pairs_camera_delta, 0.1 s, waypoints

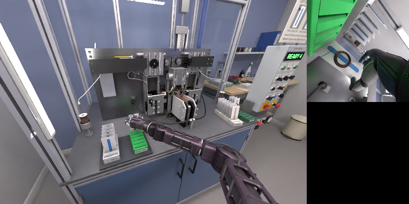R -113 88 625, -33 -44 83, -94 13 -30, 31, tips 12 10 94, 13 69 94, 5 37 53, -8 36 47, -19 35 43. Base. Head -20 26. Camera 497, 0 -90 -44

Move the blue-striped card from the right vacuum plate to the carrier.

position x=+0 y=+23 z=+11 rotation rx=+0.1 ry=-0.4 rz=-0.2 grip=-15 thumb thumb_x=+0 thumb_y=+4 thumb_z=+0 index index_x=+0 index_y=-4 index_z=-1 middle middle_x=+0 middle_y=+0 middle_z=+1 ring ring_x=+0 ring_y=+0 ring_z=+0 little little_x=+0 little_y=+0 little_z=+0 | base forward=+0 left=+0 turn_left=+0.0 | head pan=+0.3 tilt=+0.2
